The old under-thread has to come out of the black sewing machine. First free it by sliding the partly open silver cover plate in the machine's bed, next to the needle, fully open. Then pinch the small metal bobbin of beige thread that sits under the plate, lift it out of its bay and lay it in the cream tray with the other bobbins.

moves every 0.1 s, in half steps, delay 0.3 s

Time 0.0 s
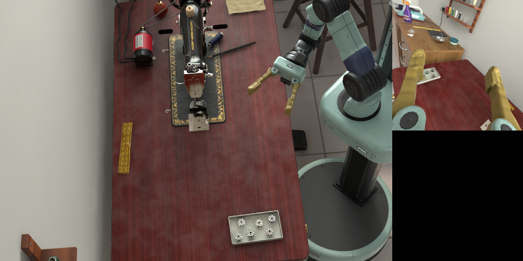C560 R518872487445507417417494555100e559818524

hold
R498500502500502498500
R494502504502504496500
R486506506504508492500
R476508511506512486460
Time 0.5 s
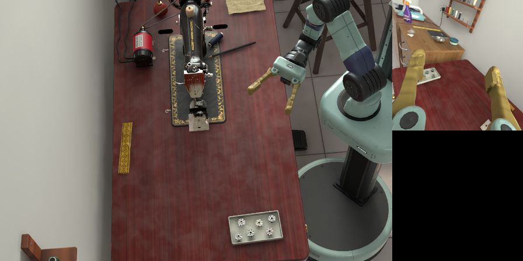C560 R518872487445507417417494555100e559818524

R468510513507518480460
R464512517509520478460
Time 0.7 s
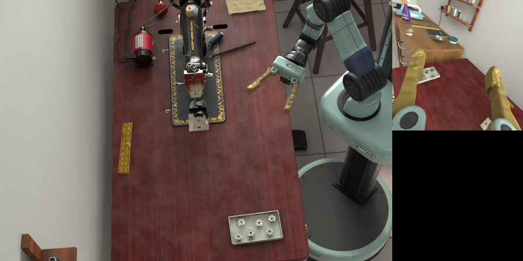C560 R518872488443509418418495556100e559818524

R462514517509522476461
R463516519511522476500
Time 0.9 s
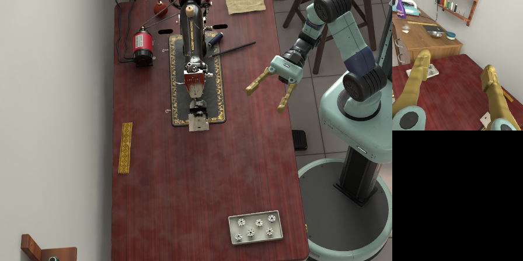C560 R515873489440514421420499560073e559817523

R463516519511522474500
R465514519511522476500
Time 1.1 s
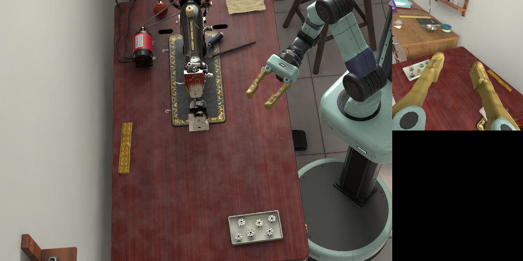C560 R511874490436522426425503566041e560815520

R466514517511524478500
R466516517509524478500
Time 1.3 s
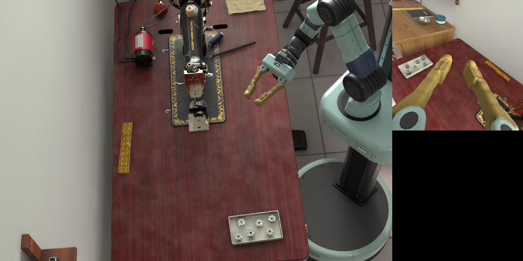C560 R507876492433531432431507572021e561812516

R466516517509524478500
R467516519509524478500
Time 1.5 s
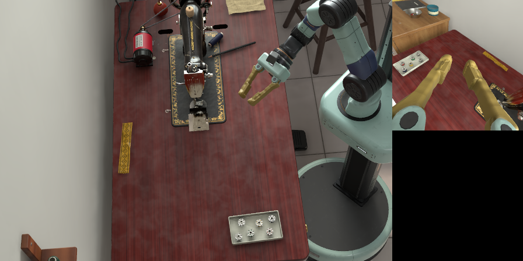C560 R503877494431539439437510577021e561810513

R466518517509524478500
R466518517509524478500
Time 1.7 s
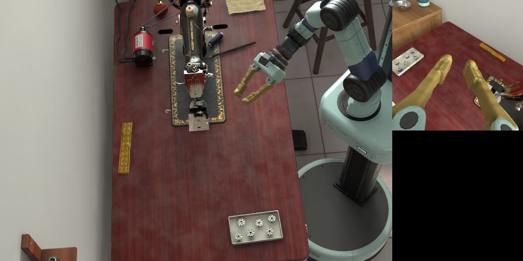C560 R500879496430547446445512582021e562809510

R466520515509526480500
R468522515509528480500
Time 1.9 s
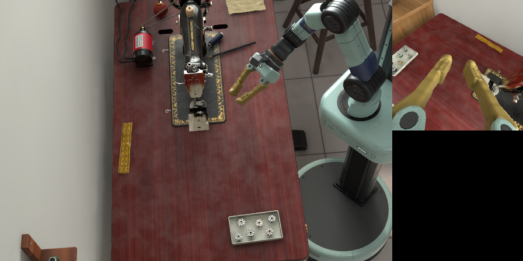C560 R496881498430554454453514587021e562808507

R468524515507528480500
R470524515507528482500
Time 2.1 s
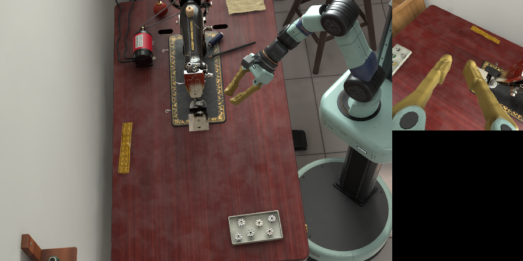C560 R493883499431561462462514591021e561808505

R472526513510528484500
R472530511510528484500
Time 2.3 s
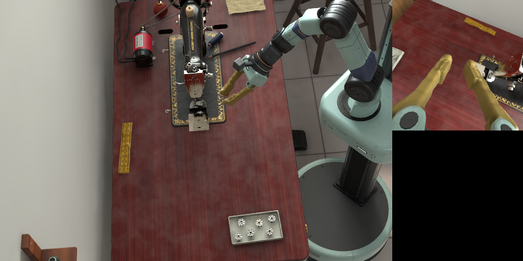C560 R489886501432567470472514595021e560808503

R472532511510528484500
R474534513510530486500
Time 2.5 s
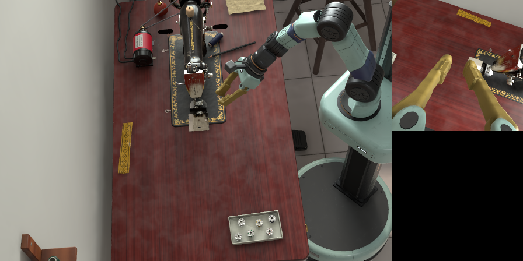C560 R486888502434572479483513598021e558808502

R474536513510530490500
R474538513510530492500
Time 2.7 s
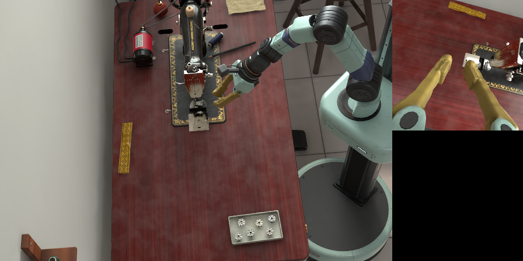C560 R483892503437577488493510599021e555809500

R476544515510532492500
R476550517508534496500
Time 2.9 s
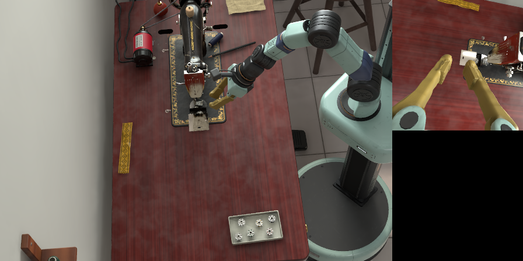C560 R481895505440580497504507600021e552811499

R477556519506534500500
R479560521504532504500
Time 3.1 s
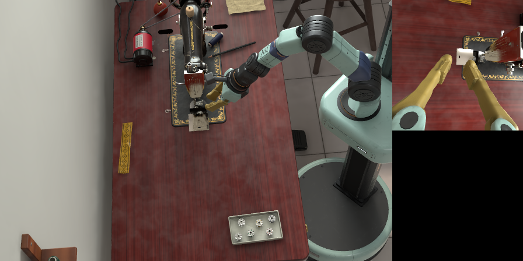C560 R478900506443582507515503599021e548814497

R481566525502532506500
R487574526500532506500
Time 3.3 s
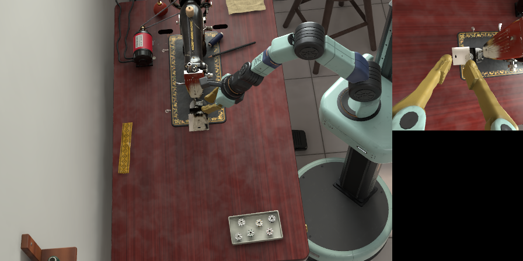C560 R476905508446583516528500596021e543817496

R491578528498532506500
R495576526496530506500
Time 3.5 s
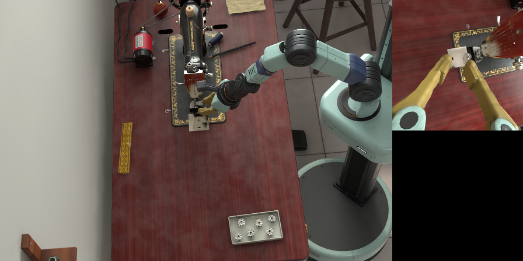C560 R474912510447581523538499592021e538822495

R497560522496522506500
R498540516498514506500
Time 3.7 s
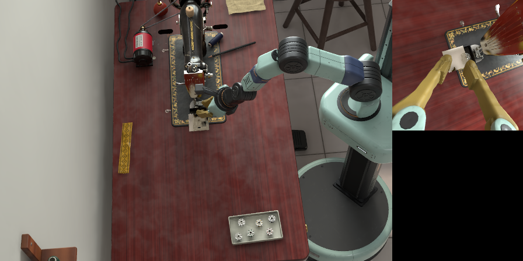C560 R472919513448580529549500587021e534829494

R500522508
R500510504
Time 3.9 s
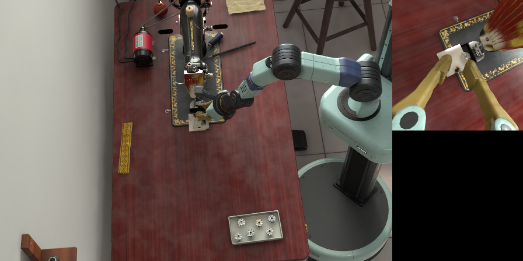C560 R471927516450580533558502582021e530836494

hold
hold
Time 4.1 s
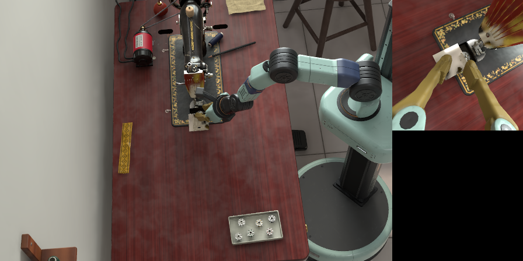C560 R471930517449579535561504579021e529840495

hold
R496506504500502500500
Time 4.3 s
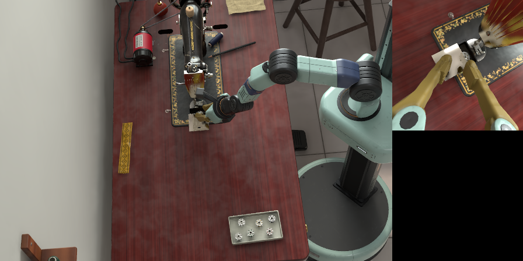C560 R471931517449579535561504579021e528841495

R490514512
R483526523
R477534529
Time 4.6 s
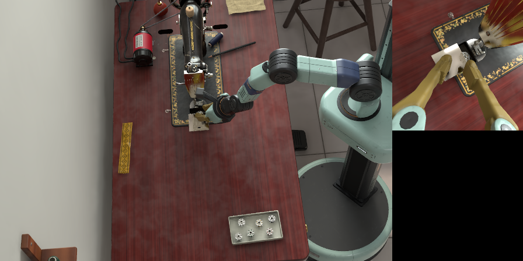C560 R471931517449579535561504579021e528841495

R479536527
R485534518
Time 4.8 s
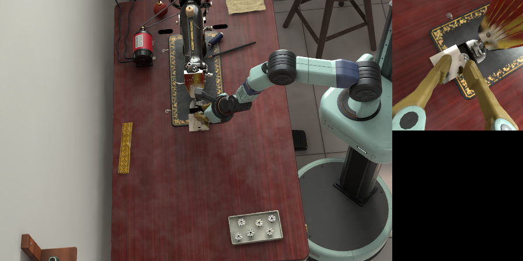C560 R470933519450579536562504579021e528843495

R492526508
R498518502
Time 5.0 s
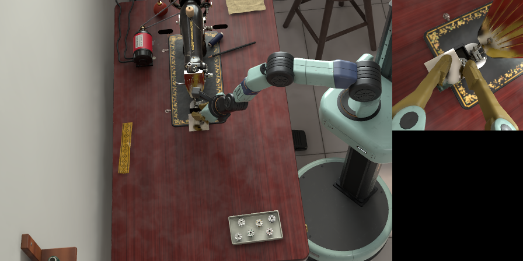C560 R467937522450579536562504579021e527848497

R500510494
R502510484
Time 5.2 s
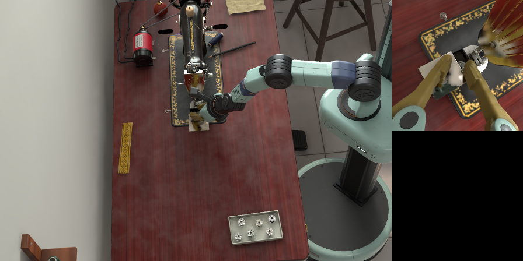C560 R466940524450579536562504579021e527852499

R501510474
R501510464
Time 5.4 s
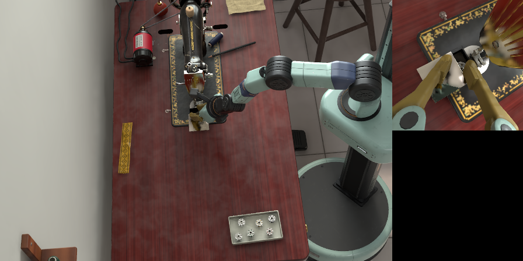C560 R466941524449578536562504579022e526854499

R501510460
R501510460
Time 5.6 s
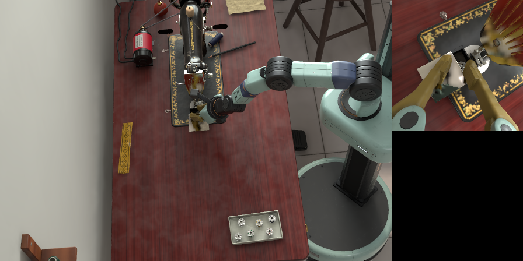C560 R466941523449578536562504578022e526854498

R501510464
R499508470
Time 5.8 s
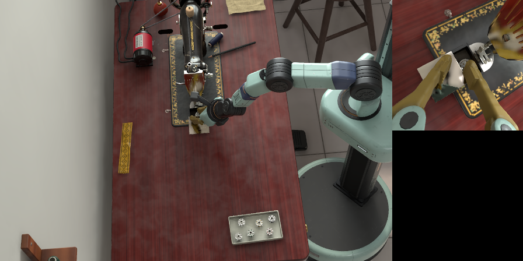C560 R466941520449578537562504578022e526854496

R499502480496498498497
R500494488498498498508
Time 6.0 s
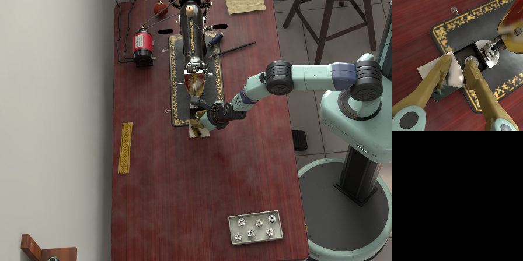C560 R466941517449578537562503579022e526854494

R500492498500500500500
R500488506504502504500
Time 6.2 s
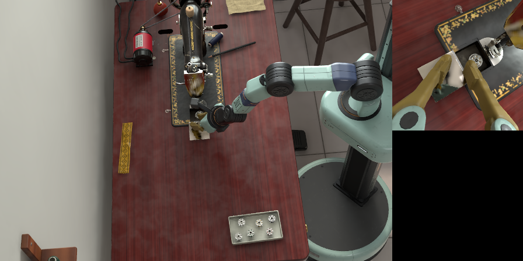C560 R466941515449578537562503579022e526854493

R504492516510502506500
R505496524514500510500
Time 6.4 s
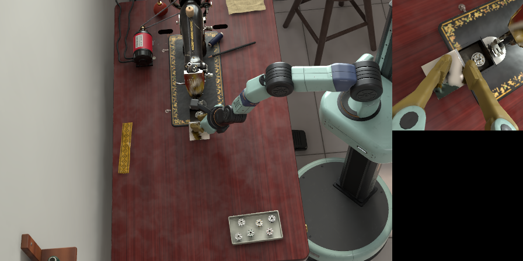C560 R466940514449579535561504579020e526853493

R505500532518500511500
R505500534520502513500
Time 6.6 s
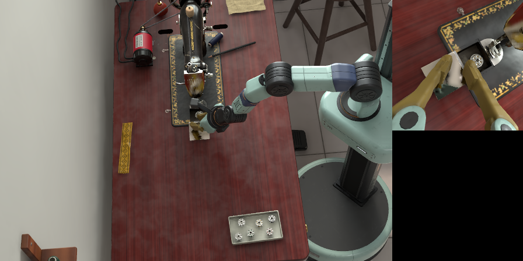C560 R467939515448577537562503579020e526852492

R503500530520502513500
R501502524516500510500
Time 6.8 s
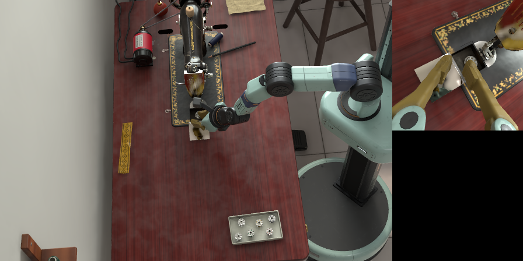C560 R467939518446573542561501579020e526852492

R499504520508500506500
R497506518
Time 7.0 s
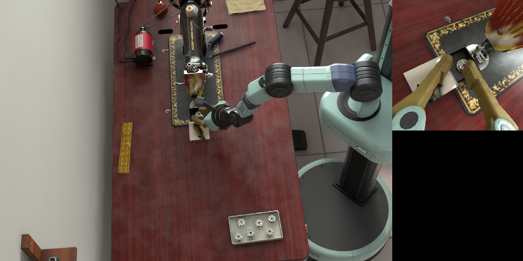C560 R468939521443567547562498578020e526854493

R496506512
hold
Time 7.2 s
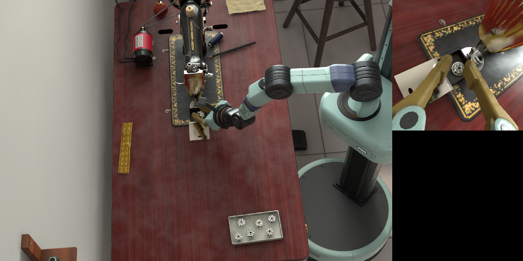C560 R467939524441563550562496578020e526856493

hold
hold
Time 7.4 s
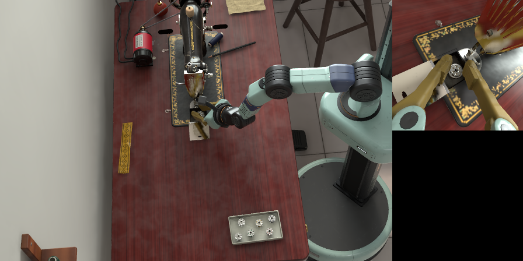C560 R467940525440562551562496578020e526858494

hold
R500498490
R501498482
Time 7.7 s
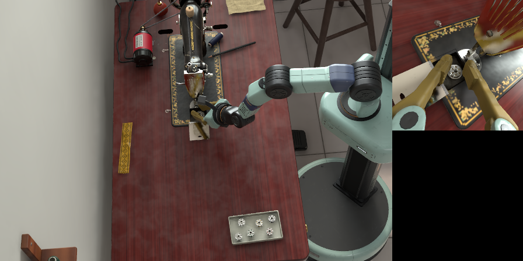C560 R467940526440562551562496578020e526858495

R501500482
R502504486
R500510490
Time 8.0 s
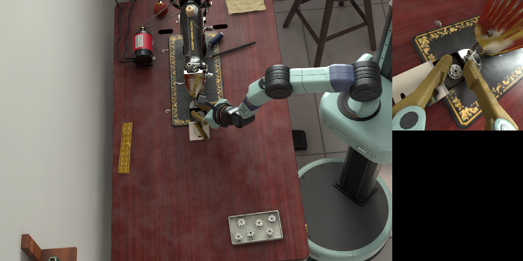C560 R467940525440562551562496578020e526858494

R500514496
R500512494
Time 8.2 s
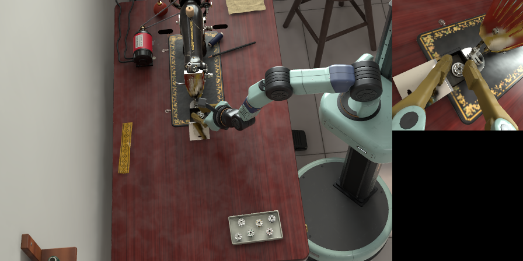C560 R467940523440562551562496578020e526858493

R502510488
R501510482
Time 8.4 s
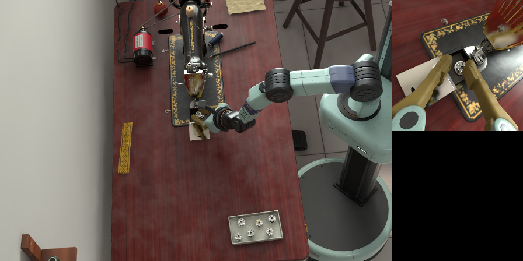C560 R467940522440562551562496578020e526859492

R501510478
R501504480
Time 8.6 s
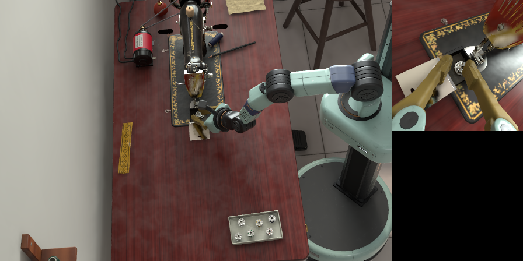C560 R467940522440561551563497578020e526859492

R502498486500498496500
R498496500
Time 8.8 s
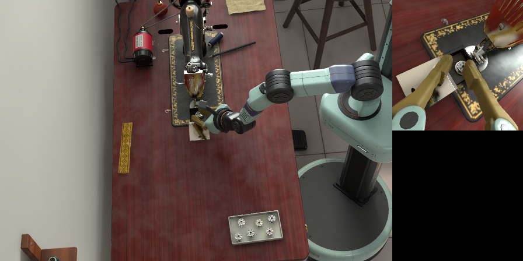C560 R467940521440561551563497578019e526859491

R498492512
R501492524
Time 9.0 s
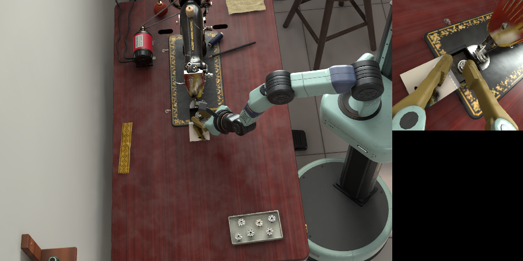C560 R467940519440561551563497578020e526859490

R501498530502498500500
R499504528
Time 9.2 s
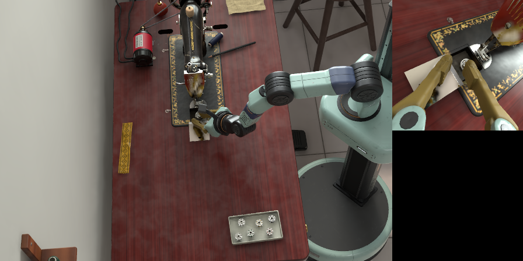C560 R467940519440562551562496578020e526858490

R497506522
R498504512
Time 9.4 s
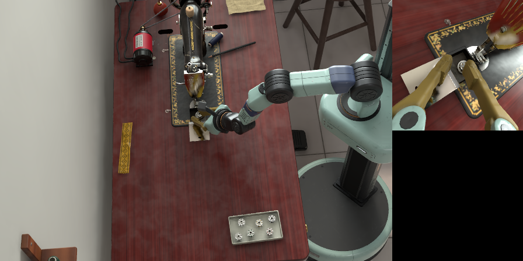C560 R467939521440562551562496578020e526857491

hold
hold
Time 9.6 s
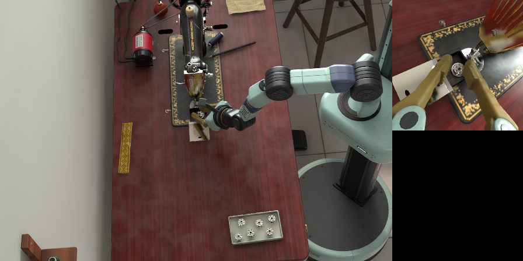C560 R467939524440562551562495579020e526858493

hold
hold
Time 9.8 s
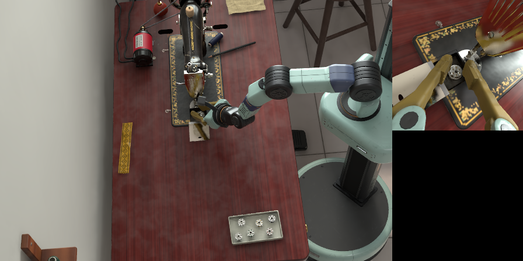C560 R467940526440562551562495579020e526858494

R498506500
R498512500
